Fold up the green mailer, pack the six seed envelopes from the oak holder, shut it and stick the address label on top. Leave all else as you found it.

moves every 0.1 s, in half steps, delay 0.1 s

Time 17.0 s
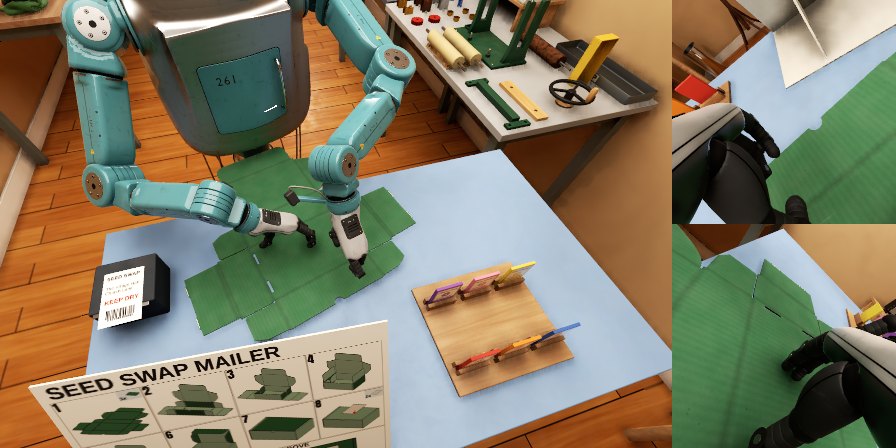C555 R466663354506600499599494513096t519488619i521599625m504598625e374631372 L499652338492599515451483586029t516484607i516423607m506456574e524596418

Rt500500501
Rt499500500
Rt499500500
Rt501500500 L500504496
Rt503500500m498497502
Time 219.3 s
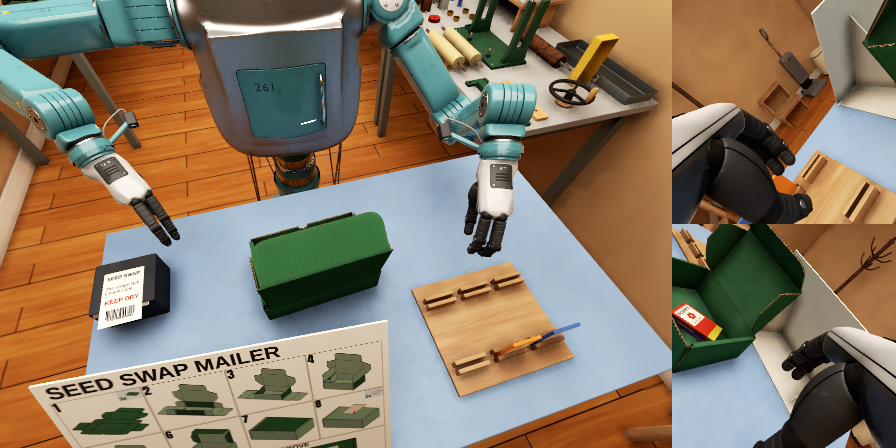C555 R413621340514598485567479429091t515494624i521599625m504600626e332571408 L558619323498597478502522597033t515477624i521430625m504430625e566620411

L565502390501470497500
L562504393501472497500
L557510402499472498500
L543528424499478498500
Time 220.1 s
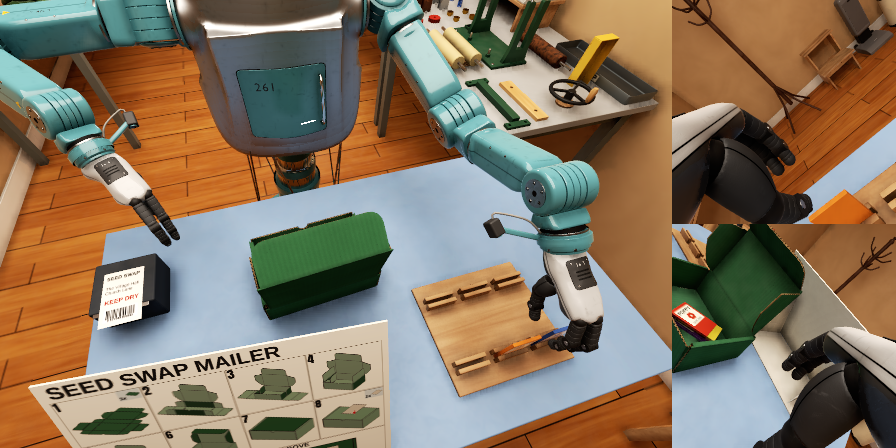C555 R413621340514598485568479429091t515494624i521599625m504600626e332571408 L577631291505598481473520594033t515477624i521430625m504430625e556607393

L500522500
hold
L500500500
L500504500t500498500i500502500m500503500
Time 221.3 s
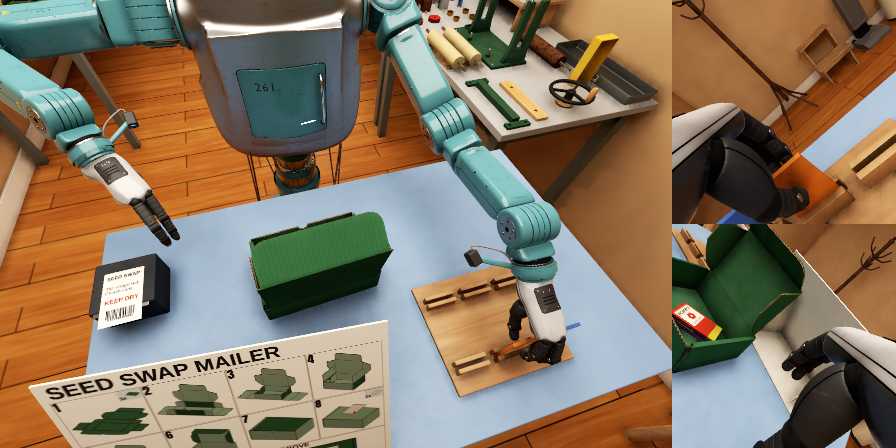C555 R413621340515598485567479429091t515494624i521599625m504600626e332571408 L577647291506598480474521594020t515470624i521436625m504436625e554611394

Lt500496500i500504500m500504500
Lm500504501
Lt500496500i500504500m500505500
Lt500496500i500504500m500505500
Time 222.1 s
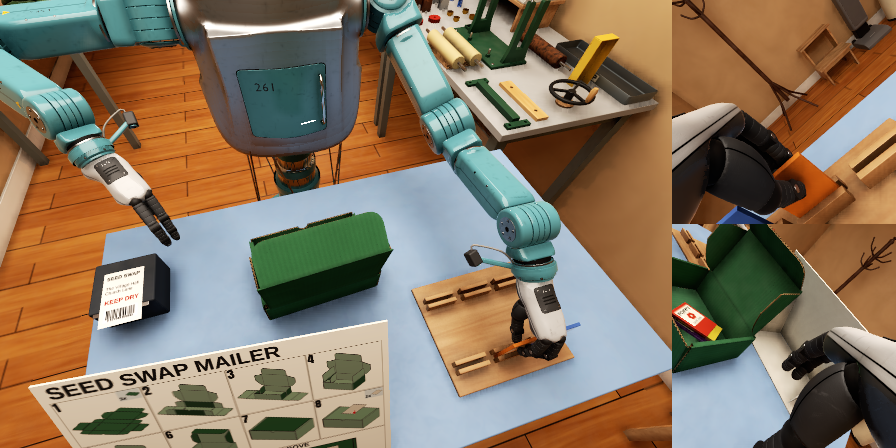C555 R413621340515598485567479429091t515494624i521599625m504600626e332571408 L577647291506598480473521594004t516464625i521445626m504445626e554611394

Lt500491497i500504498m500504498
Lt501483494i499507496m500506497
Lt502479492i499511495m501507497
hold
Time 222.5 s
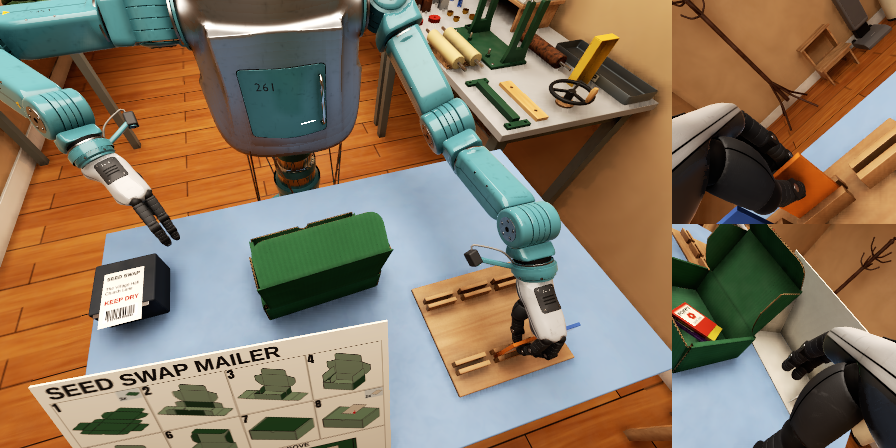C555 R413621340515598485567479429091t515494624i521599625m504600626e332571408 L577647291506598480473521594002t515462624i521446625m504446625e554611394

hold
L500462500m500508496
L500422500t502482493
L500394500
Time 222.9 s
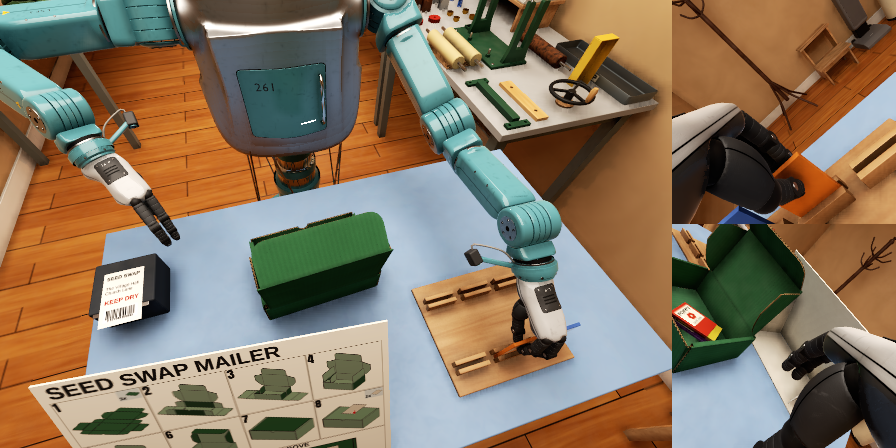C555 R413621340515598485568479429091t515494624i521599625m504600626e332571408 L577642291506598480473521594001t515462624i521446625m504446626e555609393

L496390506
L484406527500506500500
L470432551500514500500
L454466578499522503500
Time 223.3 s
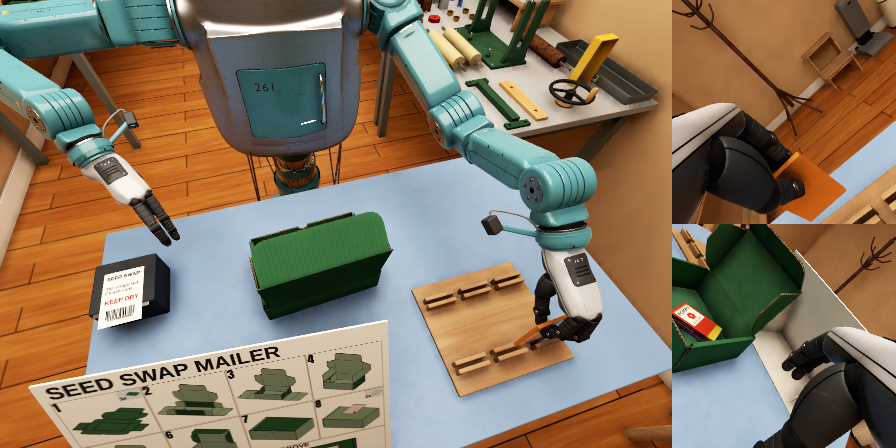C555 R413621340515598485567479429091t515494624i521599625m504600626e332571408 L575621295506598479476522595001t516462624i521446625m504446625e559607395

L442490596499528503500
L436502606498530501500
L432502607500530500500
L433502609501532502500
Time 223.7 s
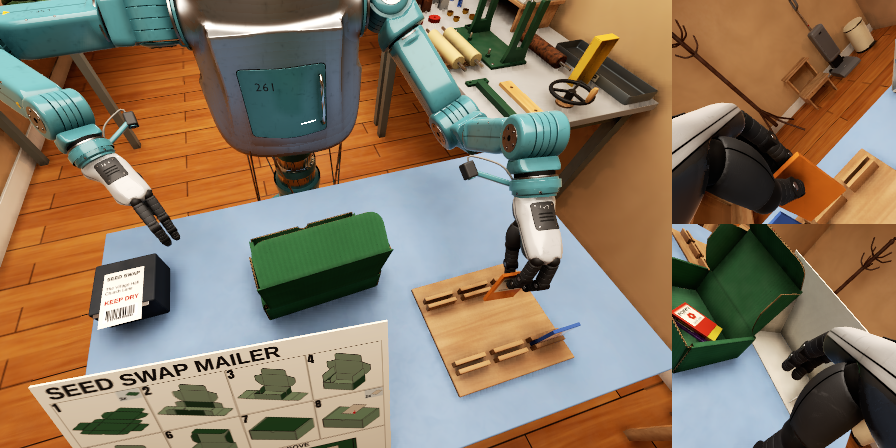C555 R413621340515598485568479429091t515494624i521599625m504600626e332571408 L562618315501597476495524597001t516462624i521446625m504446625e565620410

L435502608501532502500
L434504606501532502500
L430504604499532503500
L420504591499534503500
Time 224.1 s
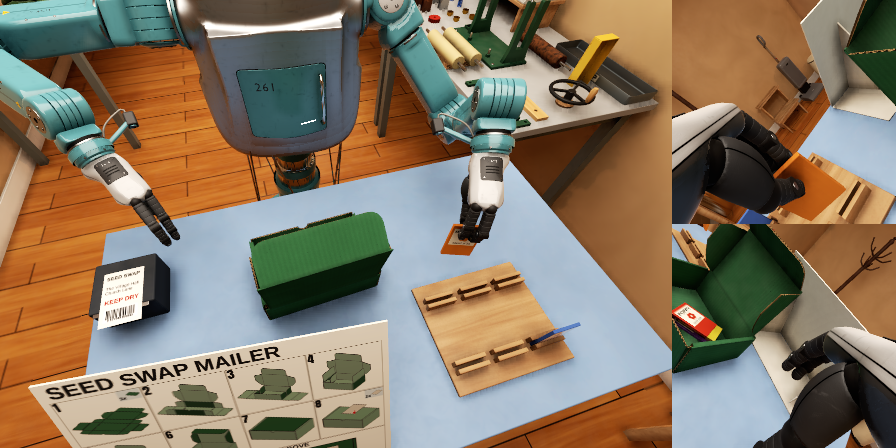C555 R413621340515598485568479429091t515494624i521599625m504600626e332571408 L548618337496597476517525595001t516462624i521446625m504446625e568627424

L408504574501538502500
L394506556499540503500
L385506543497542503500e471520493
L383508526495538504500e460524483
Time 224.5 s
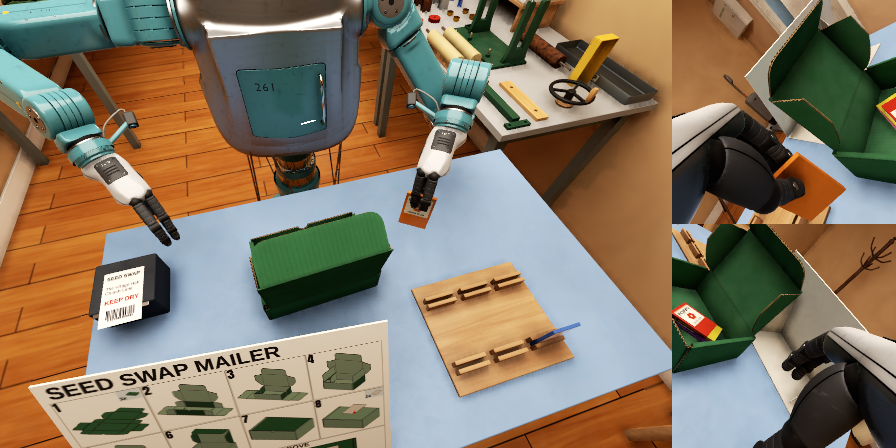C555 R413621340515598485567479429091t515494624i521599625m504600626e332571408 L528619352489596476541527587001t516462624i521446625m504446625e565631428

L383510509490532507500e452524482
L386512485483520512500e440530489
L390516466479508516500e427536498
L395520457478502519500e422538507
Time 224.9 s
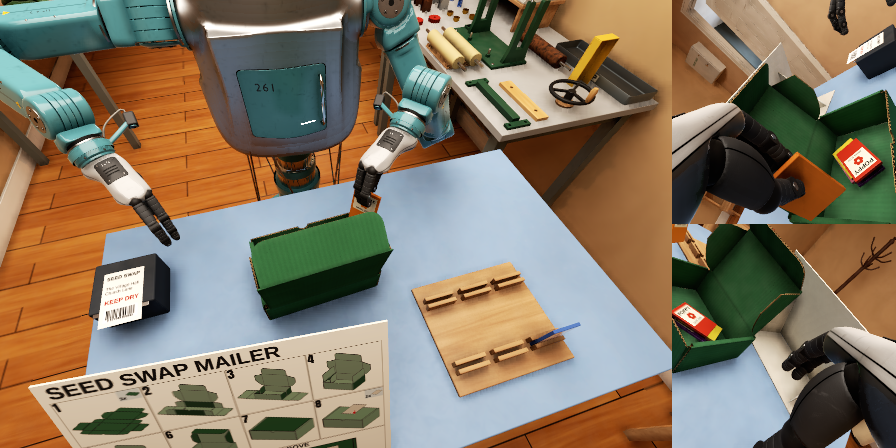C555 R413621340514598485568479429091t515494624i521599625m504600626e332571408 L503621352478593470555537575001t516462624i521446625m504446625e552638425

L405528455477500517500e427536518
L428548458479500516500e441532535
L450570461481500515500
L468580468483500512500
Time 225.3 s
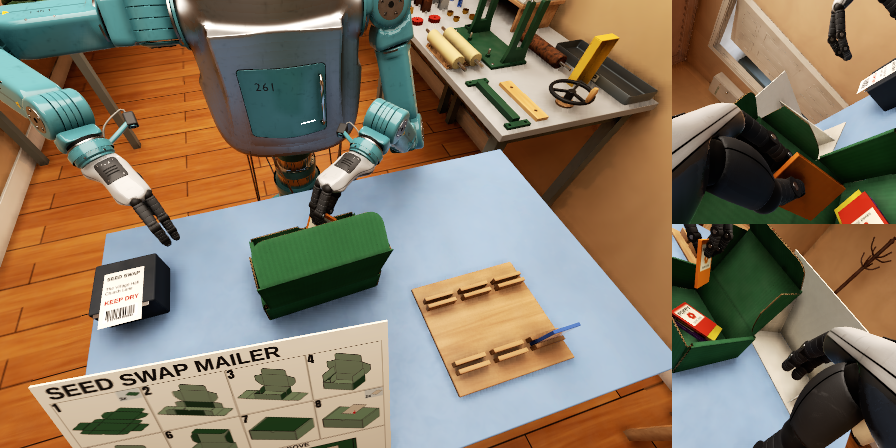C555 R412621340515598485567479429091t515494624i521599625m504600626e332571408 L484629342467584457551554567001t516462624i521446625m504446625e540644431

L480580474488500508500
L487566482494498505500
L492550488t501486495i499509497m500505498
L497530493506500495500t500495499i500503499m500502499
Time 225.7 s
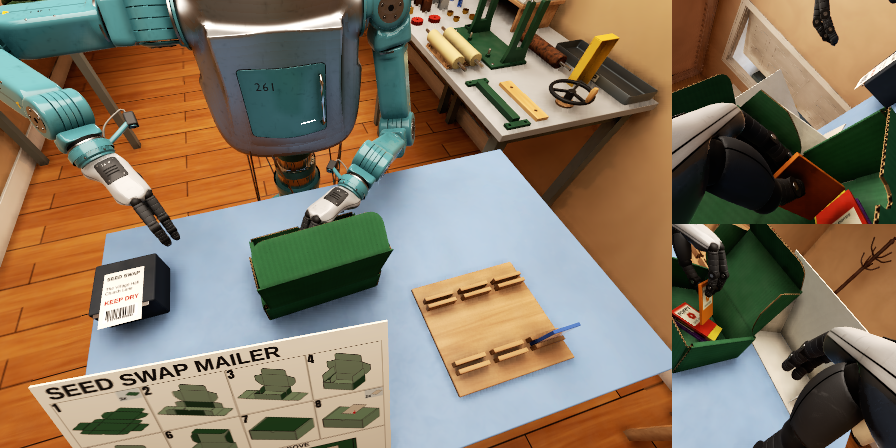C555 R413621340515598485568479429091t515494624i521599625m504600626e332571408 L480643337463579451547561563001t516462624i521446625m504446625e538646436

L499518498515500489500t500501500i500499500m500499500e501496478
L499510498518500486500t500501500e500494471
L502510499519500485500t500501499i500497500m500498500e497492469
L500514500521500484500t500501499i500497500m500497500e506488464
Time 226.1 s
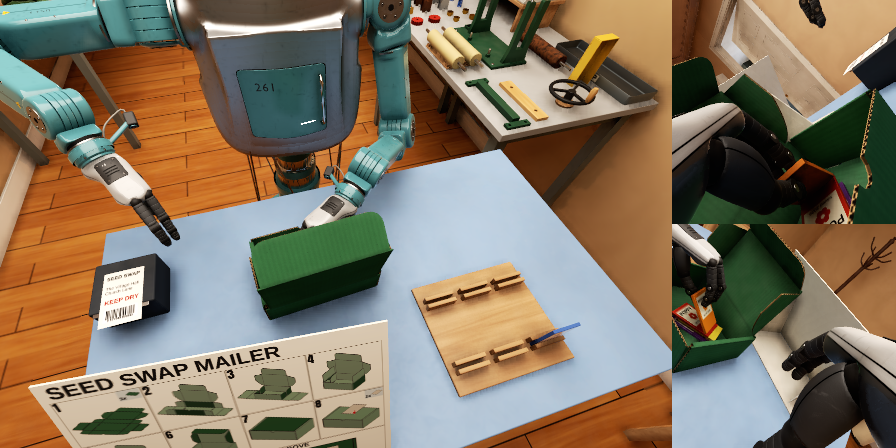C555 R413621340515598485567479429091t515494624i521599625m504600626e332571408 L480647337470586459552551569005t515465625i521445625m504445625e538645431

L500522500523500483500i500498500m500498500e515484460
L502528499523500483500t500506500i500492500m500491500e510484463
L503528501523500483500t500512500i500486500m501488499
L506524508522500486500t500511499i499485499m501485498
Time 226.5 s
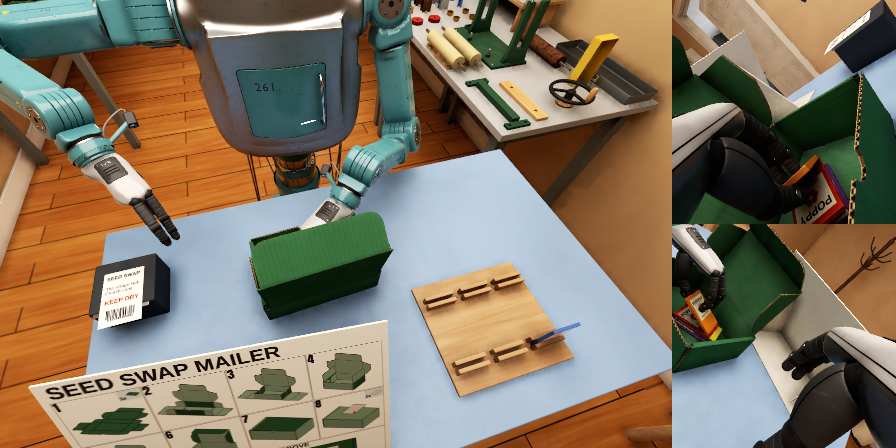C555 R413621340515598485567479429091t515494624i521599625m504600626e332571408 L480652338480594473557533575020t516472625i521438625m504437626e539642423

L510514513517500488500t500509499i499488499m501489499
L512506517513500490500i500498500m500492500
L512502517513500490500t500499500i500503501m500501501
L508500512t500495501m499505501
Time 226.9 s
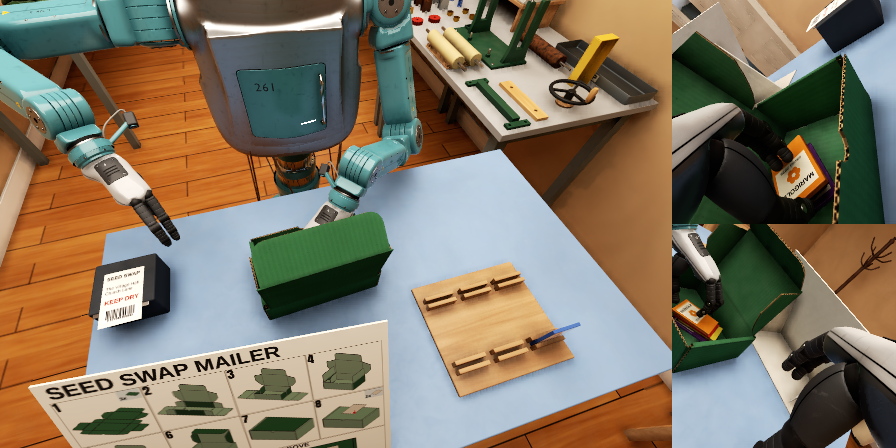C555 R413621340515598485568479429091t515494624i521599625m504600626e332571408 L483655341489598485559519578043t515482624i521426625m505424624e540640421

hold
L500500500
hold
hold
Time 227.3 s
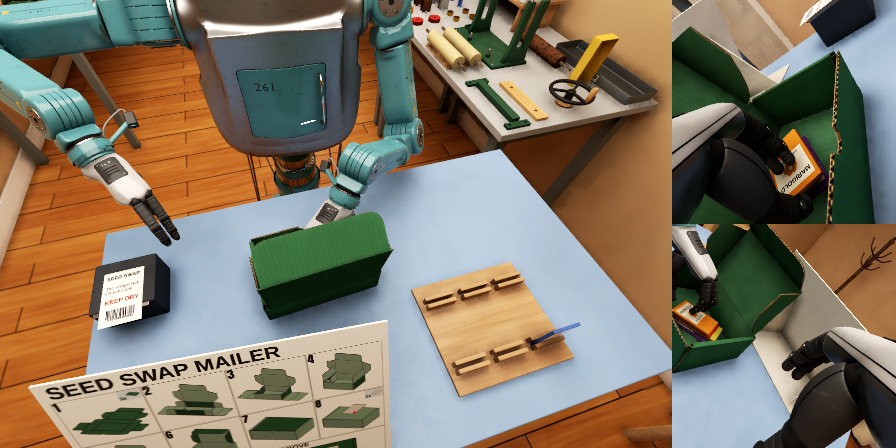C555 R413621340515598485567479429091t515494624i521599625m504600626e332571408 L484655342491599487559516579033t516477625i521429626m504429625e540640421

hold
L504446505
L512394512
L532384523498500501500
L556404532495500504500
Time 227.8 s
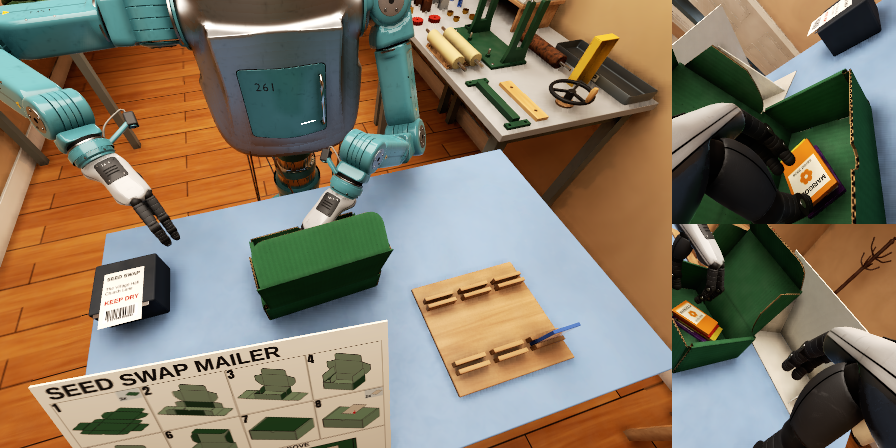C555 R413621340515598485567479429091t515494624i521599625m504600626e332571408 L485641344490599487559516579033t516477625i521429626m504429625e542637415

L582422542493500508500
L603436548493500508500
L612448544492496506500e570490548
L615456532494488505500e562490549
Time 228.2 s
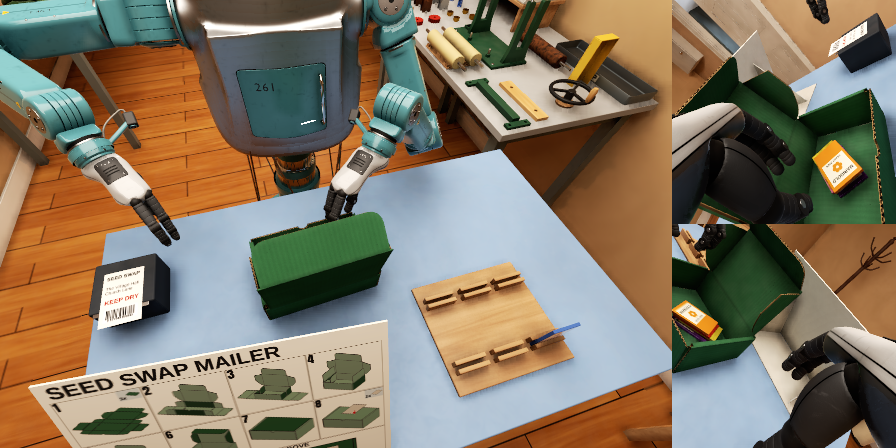C555 R413621340515598485568479429091t515494624i521599625m504600626e332571408 L503625352486597481558524578033t516477625i521429626m504429625e556634422

L617470507497476503500e550486539
L622482483500466500500e540482526
L624492464504460498500
L621494452504458498500
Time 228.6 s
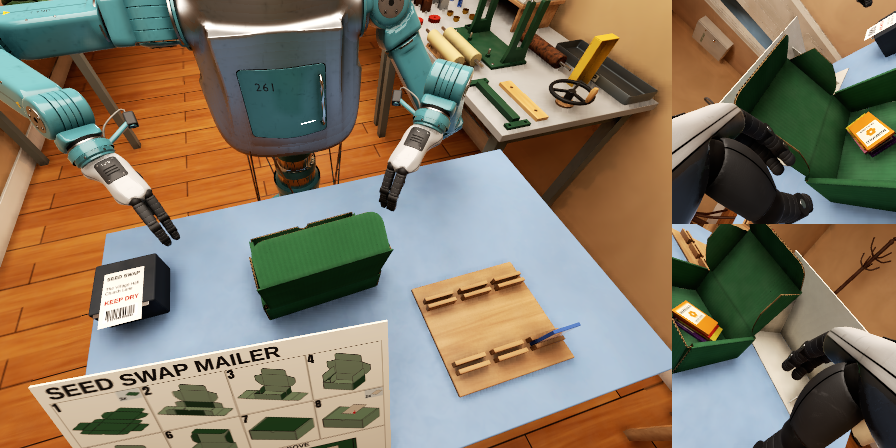C555 R413621340515598485567479429091t515494624i521599625m504600626e332571408 L528619352488596476541527587033t516477625i521429626m504429625e565631428

L613496438504460498500
L605498427504464498500
L600500416502468499500
L598500410501470497500
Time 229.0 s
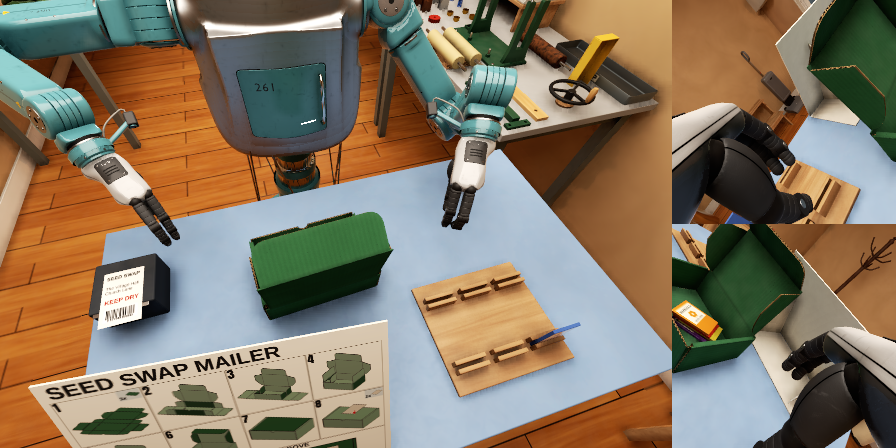C555 R413621340515598485567479429091t515494624i521599625m504600626e332571408 L552619338494597477516523596033t516477625i521429626m504429625e569625422

L597500408501472497500
L595500409501472497500
L594500407501470497500
L594500407501470497500
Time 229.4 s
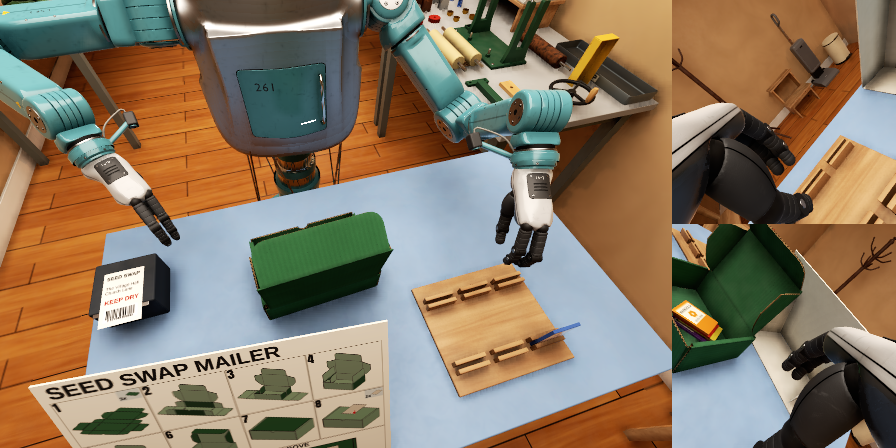C555 R413621340514598485567479429091t515494624i521599625m504600626e332571408 L573619319499598478496521598033t516477625i521429626m504429625e569616409

L591502411499472498500
L586508418499474498500
L567528435500480496500
L546548455500486496500
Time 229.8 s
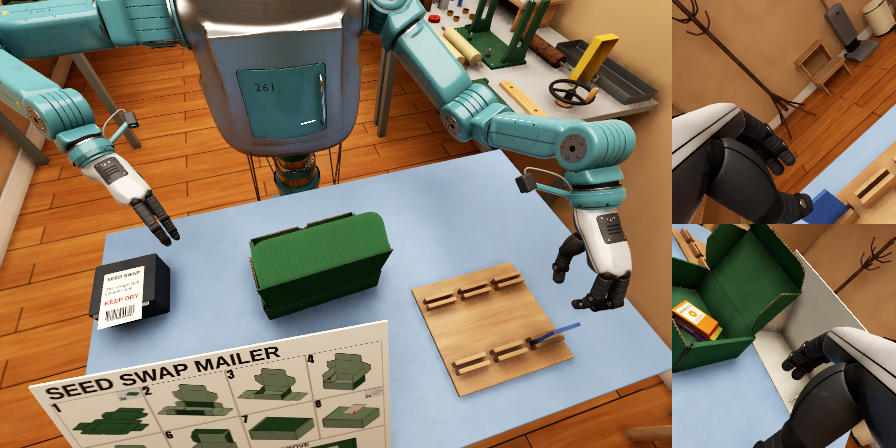C555 R413621340514598485567479429091t515494624i521599625m504600626e332571408 L592620301503598480477520595033t516477625i521429626m504429625e565602396

L524572476
L508580490
L499558498
hold
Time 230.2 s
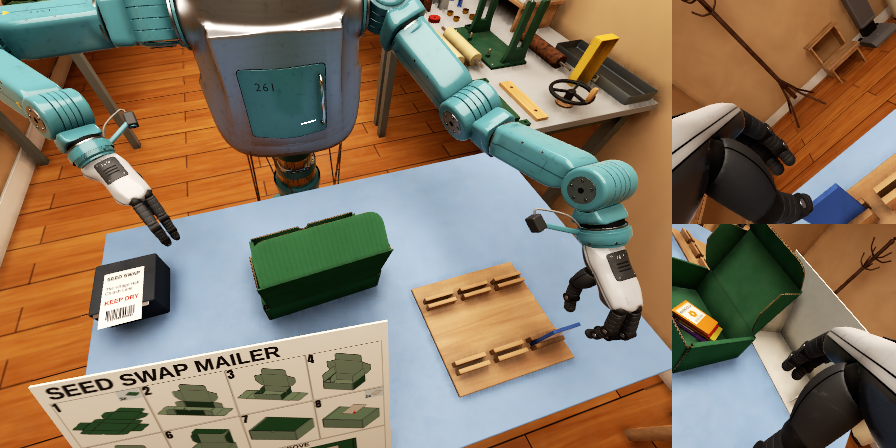C555 R413621340514598485568479429091t515494624i521599625m504600626e332571408 L596635296505598481473520594033t516477625i521429626m504429625e563603395

L499502498
hold
L500500500
hold
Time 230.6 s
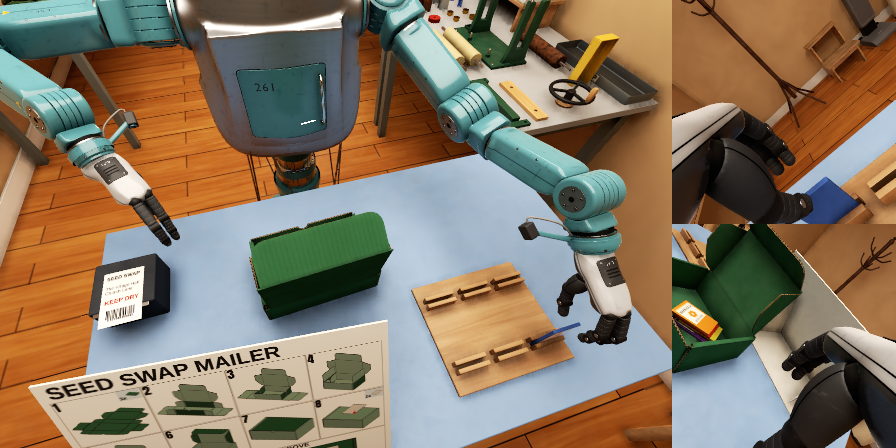C555 R413621340515598485567479429091t515494624i521599625m504600626e332571408 L596636296506598480473521594033t516477625i521429626m504429625e563603395

hold
L502528499t500497500i500503500m500503500
L504554498t500496499m500501500
L502560499t500490497i500507498m500503499
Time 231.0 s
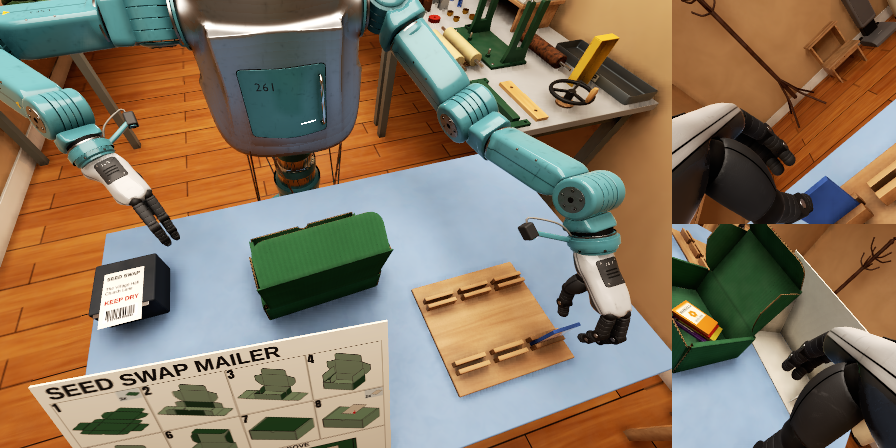C555 R413621340515598485567479429091t515494624i521599625m504600626e332571408 L597639296506598480473520594030t516476625i521431626m504431625e562604395

L500546500t499496500i500504500m500504500
L500526500i500504500m500504500
Lt500500502m500504501
L500500500t500499500m500501500
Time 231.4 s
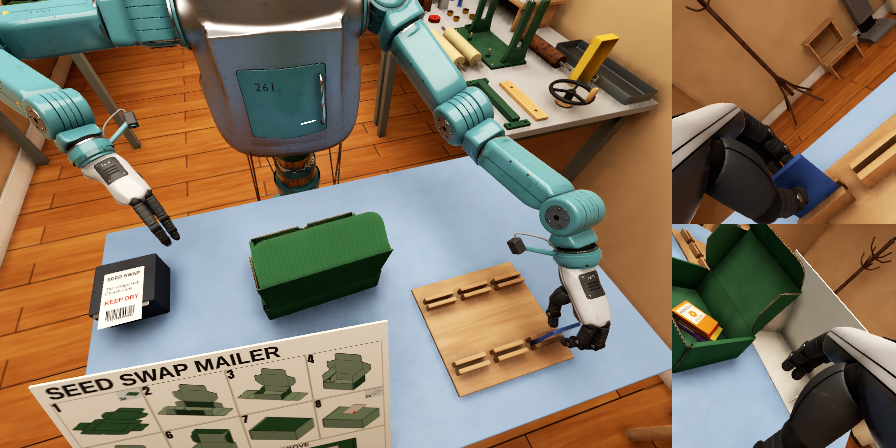C555 R413621340515598485567479429091t515494624i521599625m504600626e332571408 L597647296506598480473521594021t515471624i521436625m504434625e561605395

Lt501491498i500505499m500503499
Lt500495500i500504500m500505500
Li500504500
Lt500498501i500503501m500504501
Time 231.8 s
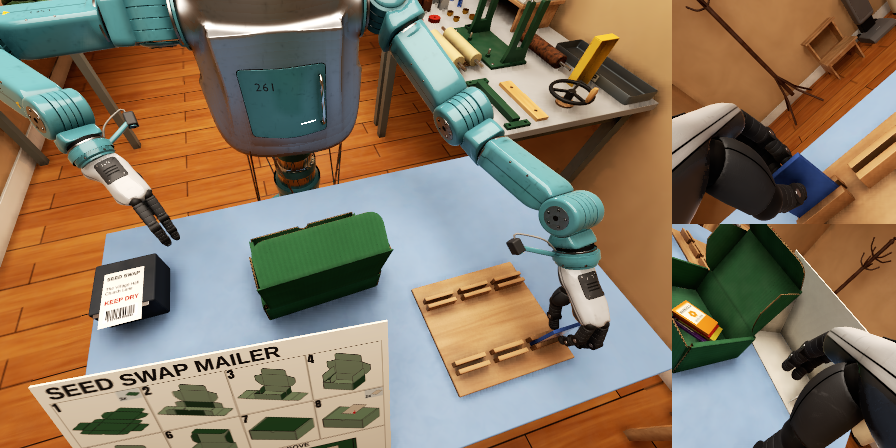C555 R413621340515598485567479429091t515494624i521599625m504600626e332571408 L597647296506598480473521594012t516465624i521440625m504438625e561605395

Lt500496500i500504500m500505500
Lt500495500i500505500m500505500
Lt500495500i500506500m500506500
Lt500499500i500501500m500501500
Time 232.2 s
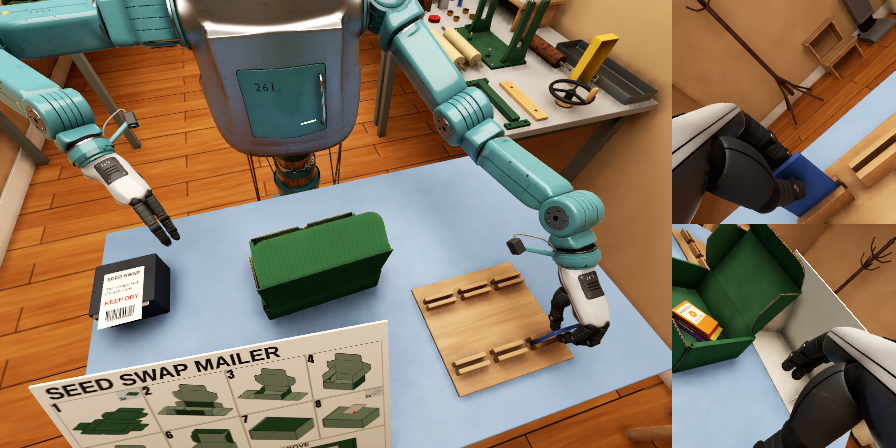C555 R413621340515598485567479429091t515494624i521599625m504600626e332571408 L597647296506598480473521594004t515463625i521444626m504444626e561605395

Lt500491497i500505498m500502498
Lt501483494i499509496m501504497
Lt502479491i499512494m501506496
Lm501507497
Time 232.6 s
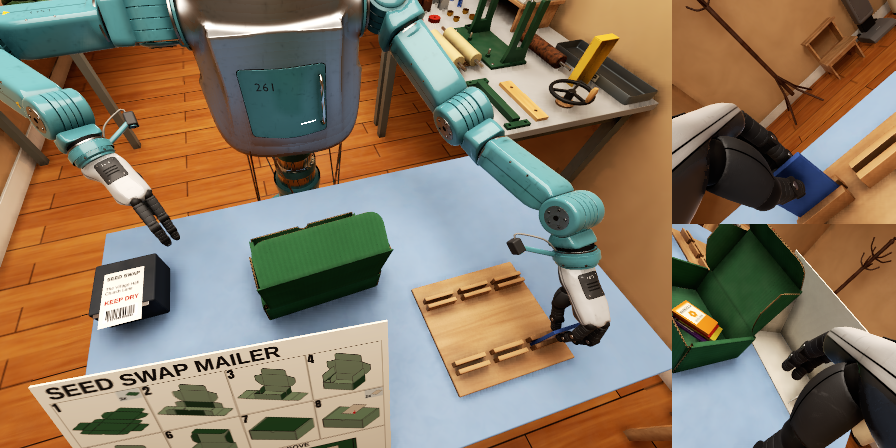C555 R413621340515598485567479429091t515494624i521599625m504600626e332571408 L597647296506598480473521594002t515461625i521445626m504444625e561605395

Lt502480492i499514495m500508497
hold
Li500514495
hold
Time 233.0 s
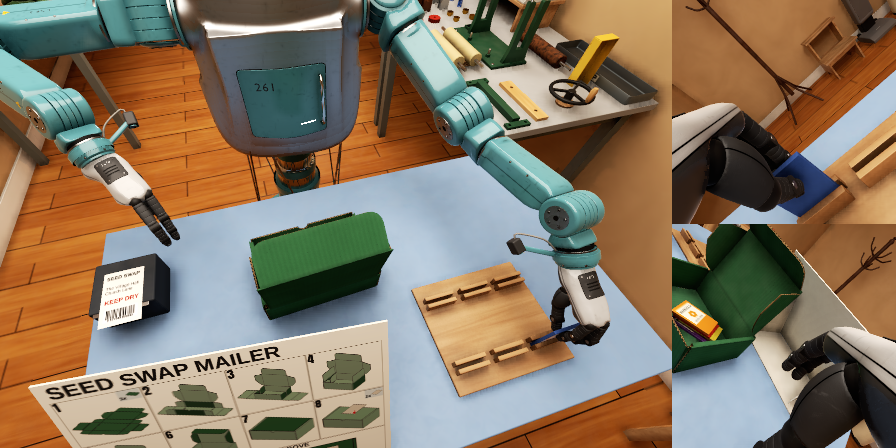C555 R413621340515598485567479429091t515494624i521599625m504600626e332571408 L597647296506598480473521594001t515461624i520446626m504445625e561605395

hold
L500460500
L500420500
L499392503
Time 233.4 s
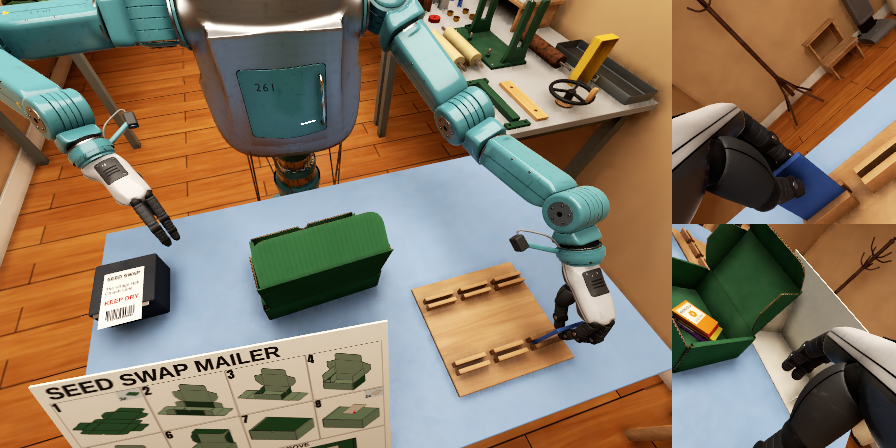C555 R413621340515598485568479429091t515494624i521599625m504600626e332571408 L597639296506598480473521594001t516461624i522446626m504445626e563604395

L492388506
L476406524498506501500
L452438545498514501500
L430470569500522500500
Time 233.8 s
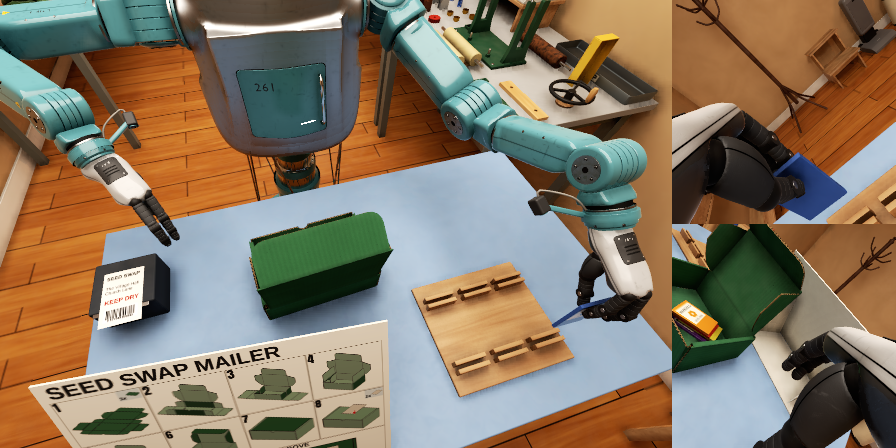C555 R413621340515598485567479429091t515494624i521599625m504600626e332571408 L591620301505598479478522595001t516461624i522446626m504445626e566605398

L414490582500526500500
L406502588499528503500
L404504589499530503500
L405504591499530503500
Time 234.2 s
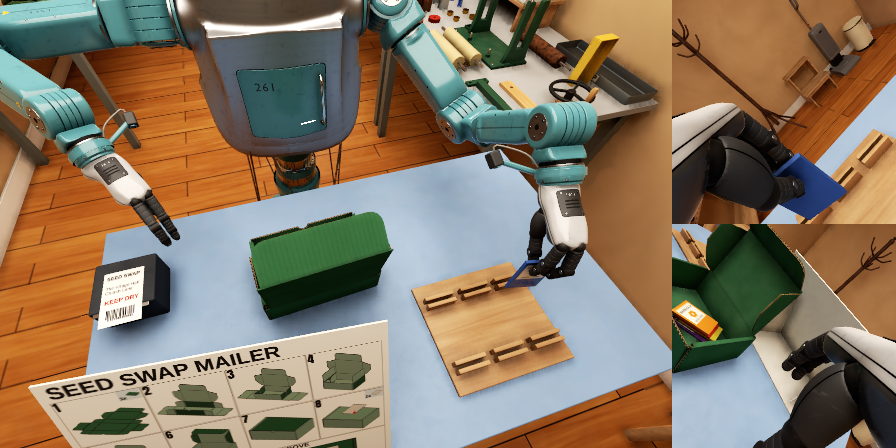C555 R413621340515598485568479429091t515494624i521599625m504600626e332571408 L572618319501597476497524597001t515461624i522446626m504445626e569618412

L405502591501528502500
L404502589501528502500
L403502587501530502500e490536546
L402504584499532503500
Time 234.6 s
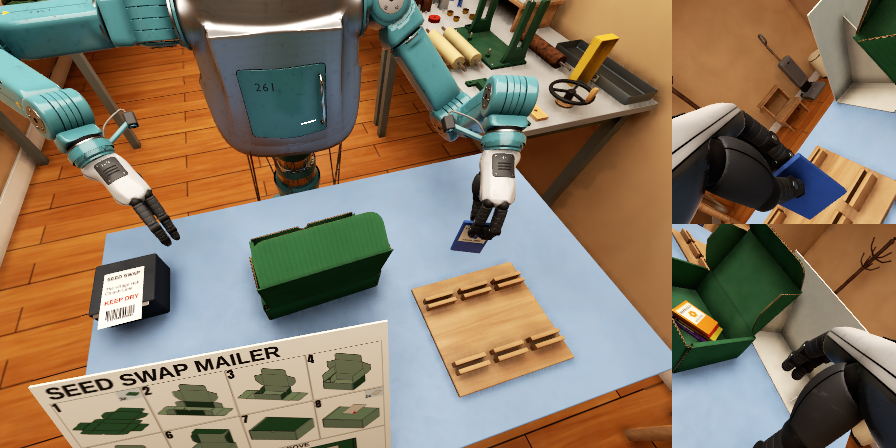C555 R413621340515598485567479429091t515494624i521599625m504600626e332571408 L552618338496597476516525596001t515461624i522446626m504445626e568627424

L398504575499534503500
L389506561499538503500t503480492
L382506549499542503500
L378508535497542503500
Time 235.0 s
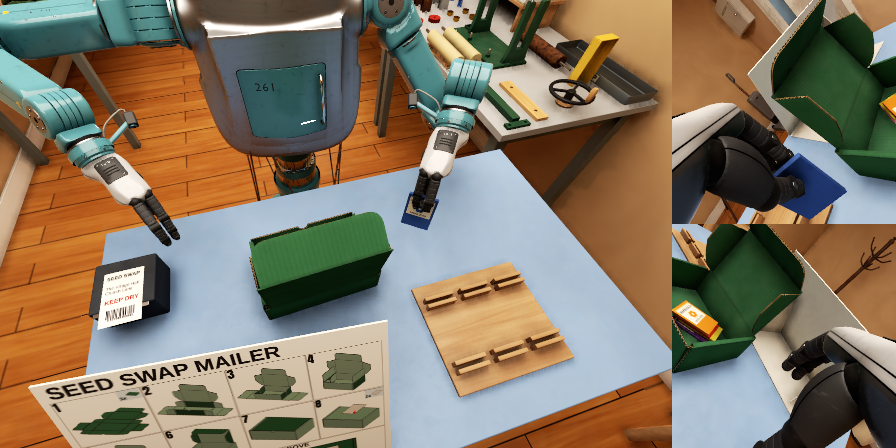C555 R413621340515598485567479429091t515494624i521599625m504600626e332571408 L529619352489596476541526587001t516461624i522446626m504445625e565631428

L378508522494538505500e455522483
L378510498487526510500
L383512474481514515500
L388516460476506520500
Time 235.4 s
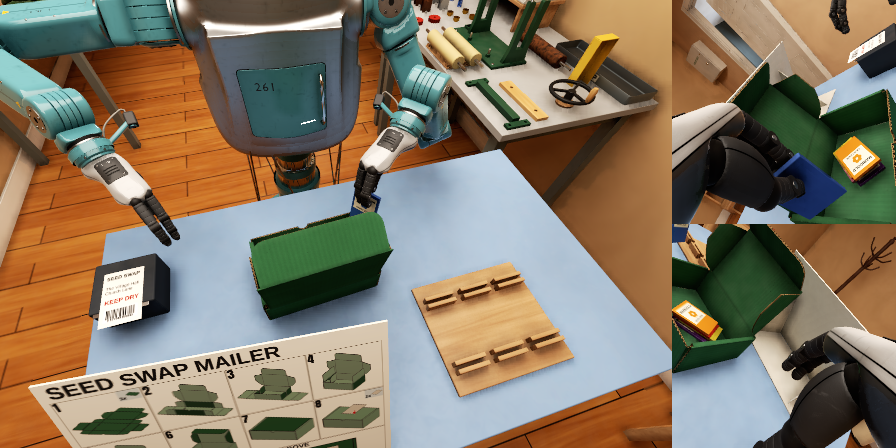C555 R413621340514598485567479429091t515494624i521599625m504600626e332571408 L503621352478593470555537575001t516461624i522446626m504445625e553637425

L396524454474502520500
L416544454477500517500
L439564457478500514500t503479492i497513494
L460576465482500513500e465524549
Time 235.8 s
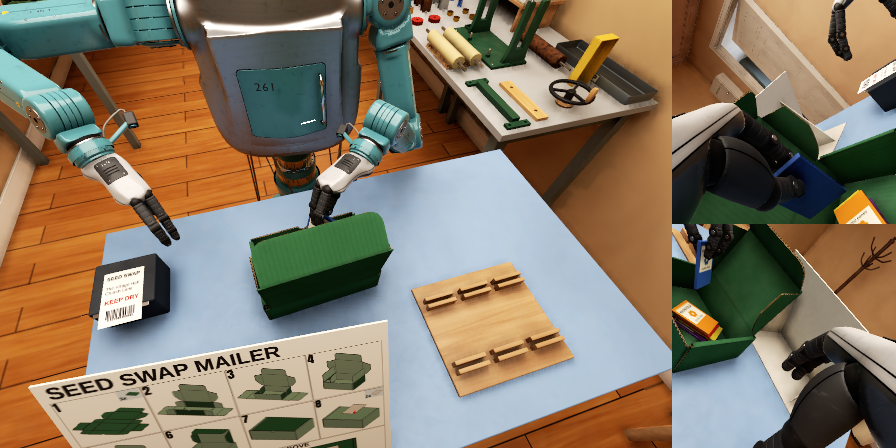C555 R413621340514598485567479429091t515494624i521599625m504600626e332571408 L484629342467584456550555567001t516461624i522446626m504445625e540644430

L477580473487500510500
L487570480492500506500
L492552486498498501500t502485495i500511496m500504498
L495532494506498495500t501495499i500504499m500501500e503498492
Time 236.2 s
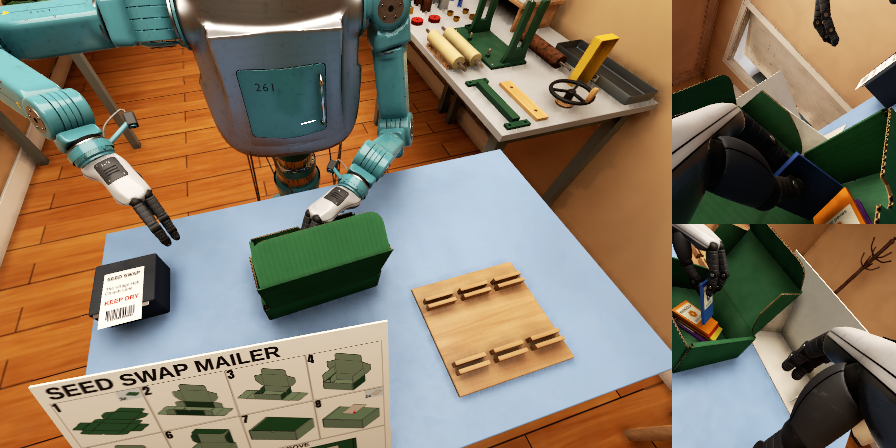C555 R413621340515598485568479429091t515494624i521599625m504600626e332571408 L480643337464579451548561563000t516461625i519445626m504446625e537646436

R500500500 L498516496515500489500t500501500i500499500m500499500e514490476
L501512497518500487500m500498500e509490467
L500512500520500487500t500501499i500498500m500498500e499492468
L500516500521500484500t500501499i500498500m500497500e494492468
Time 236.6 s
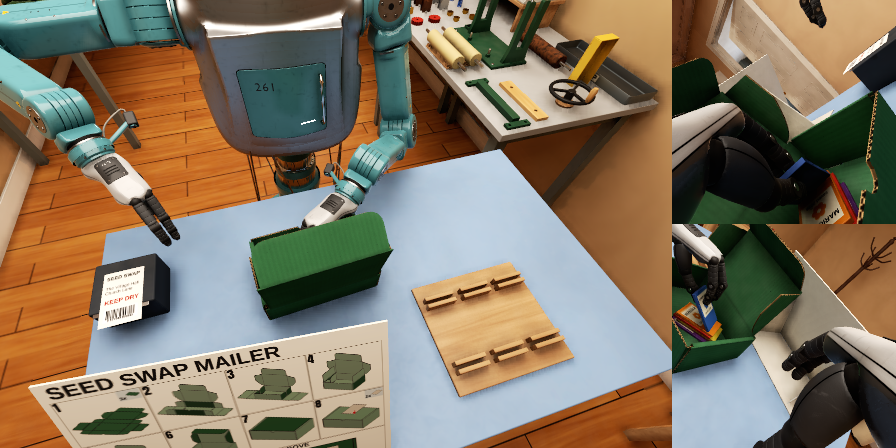C555 R413621340514598485567479429091t515494624i521599625m504600626e332571408 L480647337471587461552549570006t516464625i520443626m504444625e538644430

L500520500523500483500e501486464
L500526500523500483500t500506499i500493499m500493499e503486463
L503528501523500483500t500511499i501487498m501488499
L506522508519500485500t500511499i502486498m501487499
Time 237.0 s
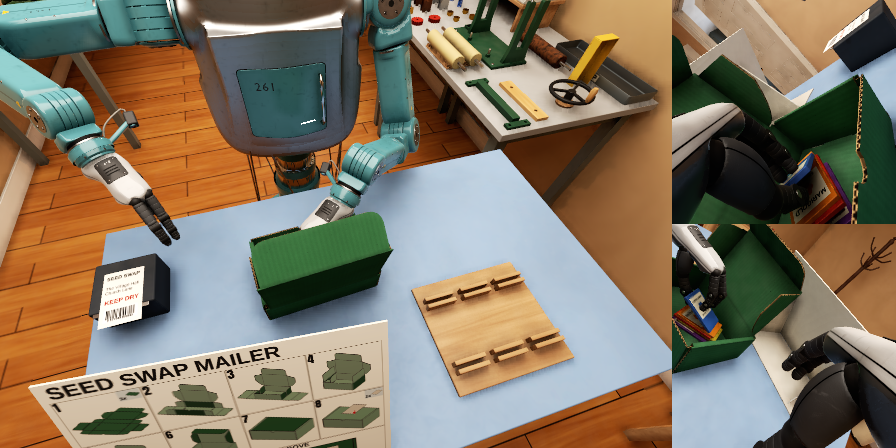C555 R413621340514598485567479429091t515494624i521599625m504600626e332571408 L481651338482595476557530576024t516473625i520436625m504435625e538642423

L510514513517500488500t500508499i502488499m501489500
L514508516515500489500i501497501
L514504516513500490500t500499500i500502501m500501500
L508500512508500494500t500497501i500504501m499504501
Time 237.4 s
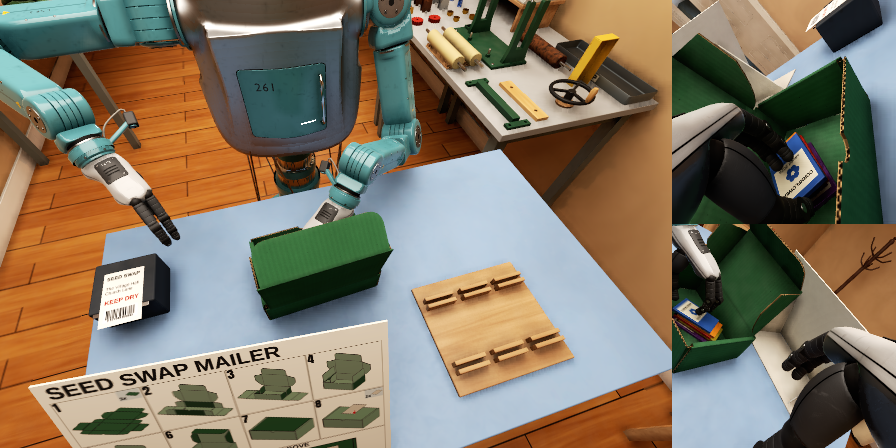C555 R413621340515598485568479429091t515494624i521599625m504600626e332571408 L484654342490599486559517579040t515481624i521426625m505425625e539641421

Lt500496501m499505501
Li500502500
L499500498
L500494500
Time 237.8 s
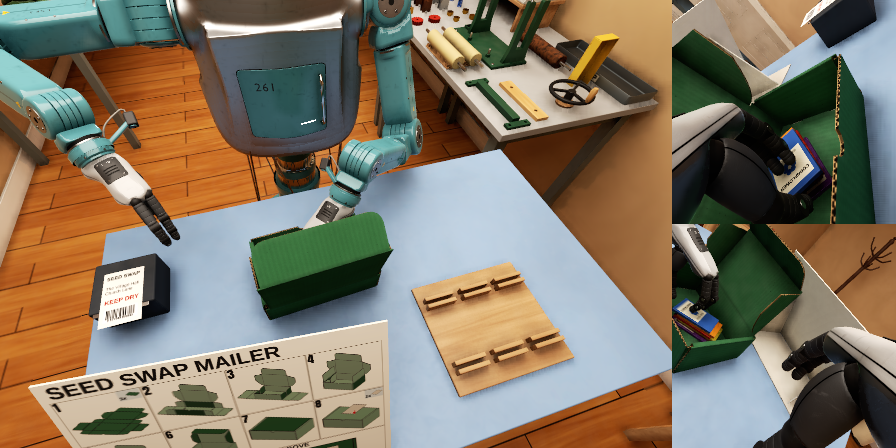C555 R413621340515598485567479429091t515494624i521599625m504600626e332571408 L484654342491599488559515579033t516477625i521430625m504430626e539640420

L501464502
L504430505
L505414506
L504410509502496499500t499503500i500497500m500497500e512466449
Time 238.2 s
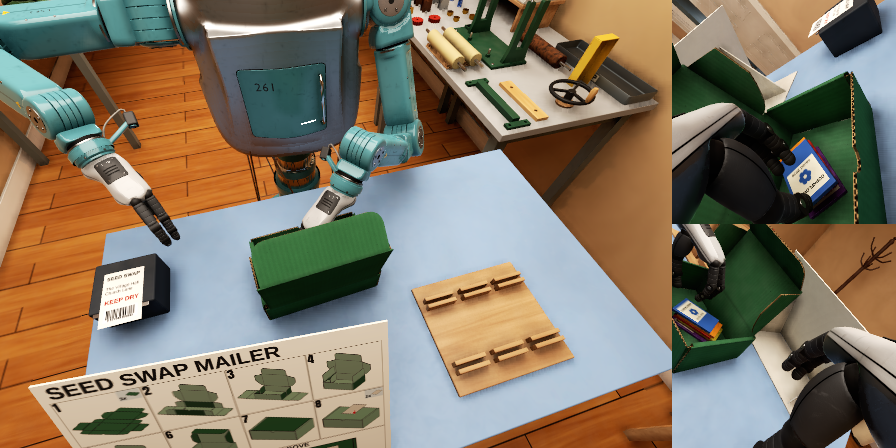C555 R413621340515598485567479429091t515494624i521599625m504600626e332571408 L484641343491599487559516579032t516477625i521430625m504430626e539638415

L496396511511478500500t499504500i500496500m500496500e517440420
L488382512521456497500t500502499i500498500m500498499e508408391
L484374514526446495500t500506499i500494500m500494499e494380380
L483376512527444497500t500502500i500498500m500498500e489358387
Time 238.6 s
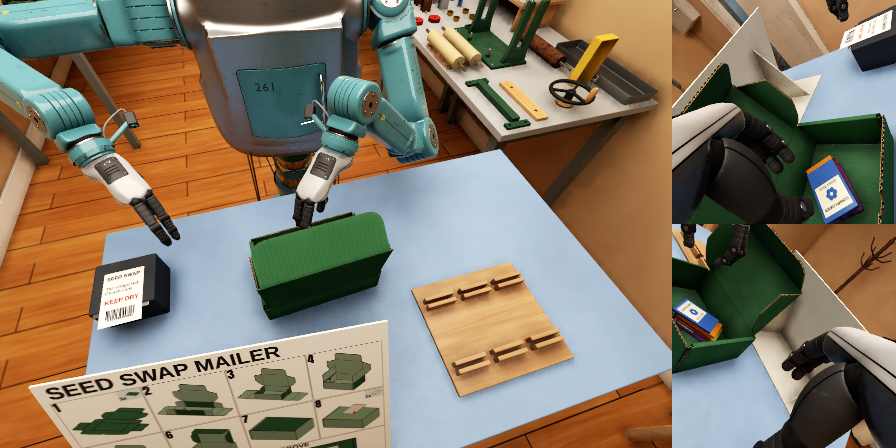C555 R413621340514598485567479429091t515494624i521599625m504600626e332571408 L483617346495600497537504593040t515480624i521426625m504426625e541620395

L487384506525446497500t500507500i500493500m500493500e508330405
L495396494523450496500t500507500i500494500m500493500e521312429
L506422464520456495500t500506500i500494500e520336461
L514448434517462499500e508376483
